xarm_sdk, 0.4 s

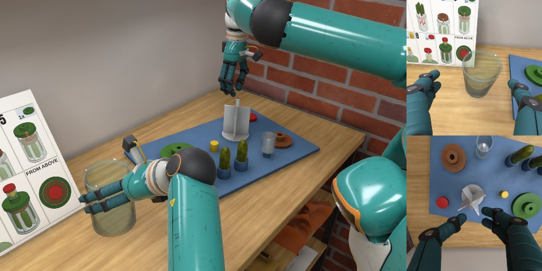R 469 -489 173, -1 0 -100, 36 93 -1, 26, tips 0 -22 146, 12 21 147, -12 21 147. L 580 1 157, 76 -32 -57, -39 -92 1, 123, tips 0 71 145, 12 -70 147, -12 -70 147. Base. Camera 265 471 609, 25 -81 -53, -95 -31 2
right.set_servo_cartesian([469.2, -489.0, 172.6, -179.7, -0.4, 159.0])
right.set_gripper_position(175)
right.move_thumb(0.0, -22.2, 145.7)
right.move_index(11.5, 20.8, 146.8)
right.move_middle(-11.5, 20.8, 146.8)
left.set_servo_cartesian([580.2, 1.5, 156.9, 178.7, -55.5, -21.6])
left.set_gripper_position(831)
left.move_thumb(0.0, 70.9, 145.4)
left.move_index(11.5, -69.5, 146.6)
left.move_middle(-11.5, -69.5, 146.6)
base.move(0.0, 0.0, 0.0)

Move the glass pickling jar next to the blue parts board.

right.set_servo_cartesian([469.3, -489.2, 172.5, -179.7, -0.4, 159.0])
right.set_gripper_position(177)
right.move_thumb(0.0, -21.8, 145.9)
right.move_index(11.5, 21.4, 147.0)
right.move_middle(-11.5, 21.4, 147.0)
left.set_servo_cartesian([609.2, -27.1, 132.8, 178.2, -55.0, -21.3])
left.set_gripper_position(641)
left.move_thumb(0.0, 51.0, 148.3)
left.move_index(11.5, -53.6, 148.7)
left.move_middle(-11.5, -53.6, 148.7)
base.move(-0.1, 0.0, 0.0)
